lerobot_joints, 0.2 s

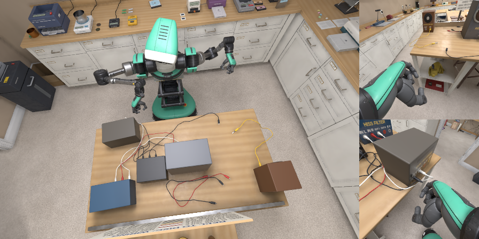R joints 138 64 -95 134 80 -104 144, 483 -213 62, 31 28 -91, 33 -93 -18, 14, tips 17 26 106, 17 68 108, 6 43 74, -10 40 66, -21 39 59. L joints 147 142 -65 134 107 -99 38, 250 446 125, 28 -40 -87, -82 -57 -1, 17, tips 17 -24 107, 17 -69 108, 6 -43 74, -10 -40 66, -22 -39 60. Torso joints 101. Base. Camera 1078 66 1110, -43 -1 -90, 10 99 -5
{"right_j1.pos": 137.5, "right_j2.pos": 63.7, "right_j3.pos": -95.5, "right_j4.pos": 133.5, "right_j5.pos": 79.7, "right_j6.pos": -104.4, "right_j7.pos": 144.3, "right_grip.pos": 15, "right_thumb_x.pos": 16.8, "right_thumb_y.pos": 26.5, "right_thumb_z.pos": 106.0, "right_index_x.pos": 17.1, "right_index_y.pos": 67.9, "right_index_z.pos": 107.5, "right_middle_x.pos": 5.9, "right_middle_y.pos": 43.4, "right_middle_z.pos": 73.9, "right_ring_x.pos": -9.9, "right_ring_y.pos": 40.4, "right_ring_z.pos": 65.8, "right_little_x.pos": -21.0, "right_little_y.pos": 39.3, "right_little_z.pos": 59.5, "left_j1.pos": 147.2, "left_j2.pos": 142.3, "left_j3.pos": -65.5, "left_j4.pos": 134.3, "left_j5.pos": 107.0, "left_j6.pos": -99.1, "left_j7.pos": 38.5, "left_grip.pos": 18, "left_thumb_x.pos": 17.3, "left_thumb_y.pos": -24.3, "left_thumb_z.pos": 106.6, "left_index_x.pos": 17.0, "left_index_y.pos": -69.4, "left_index_z.pos": 107.8, "left_middle_x.pos": 6.3, "left_middle_y.pos": -43.3, "left_middle_z.pos": 74.0, "left_ring_x.pos": -9.9, "left_ring_y.pos": -40.2, "left_ring_z.pos": 65.8, "left_little_x.pos": -21.7, "left_little_y.pos": -38.6, "left_little_z.pos": 59.6, "t1.pos": 101.1, "forward.pos": 0.0, "left.pos": 0.0, "turn_left.pos": 0.0}

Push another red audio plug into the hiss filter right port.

{"right_j1.pos": 137.5, "right_j2.pos": 63.3, "right_j3.pos": -95.5, "right_j4.pos": 133.4, "right_j5.pos": 79.7, "right_j6.pos": -104.4, "right_j7.pos": 144.4, "right_grip.pos": 15, "right_thumb_x.pos": 16.6, "right_thumb_y.pos": 26.2, "right_thumb_z.pos": 106.0, "right_index_x.pos": 17.0, "right_index_y.pos": 67.5, "right_index_z.pos": 107.5, "right_middle_x.pos": 5.9, "right_middle_y.pos": 43.5, "right_middle_z.pos": 74.2, "right_ring_x.pos": -10.0, "right_ring_y.pos": 40.4, "right_ring_z.pos": 65.0, "right_little_x.pos": -20.7, "right_little_y.pos": 39.3, "right_little_z.pos": 59.5, "left_j1.pos": 147.2, "left_j2.pos": 142.3, "left_j3.pos": -65.7, "left_j4.pos": 134.1, "left_j5.pos": 106.9, "left_j6.pos": -98.9, "left_j7.pos": 38.3, "left_grip.pos": 18, "left_thumb_x.pos": 17.4, "left_thumb_y.pos": -24.0, "left_thumb_z.pos": 106.6, "left_index_x.pos": 17.0, "left_index_y.pos": -69.3, "left_index_z.pos": 107.1, "left_middle_x.pos": 6.3, "left_middle_y.pos": -43.5, "left_middle_z.pos": 73.8, "left_ring_x.pos": -10.0, "left_ring_y.pos": -40.0, "left_ring_z.pos": 65.4, "left_little_x.pos": -21.6, "left_little_y.pos": -38.6, "left_little_z.pos": 59.6, "t1.pos": 101.0, "forward.pos": 11.1, "left.pos": 21.3, "turn_left.pos": 0.0}
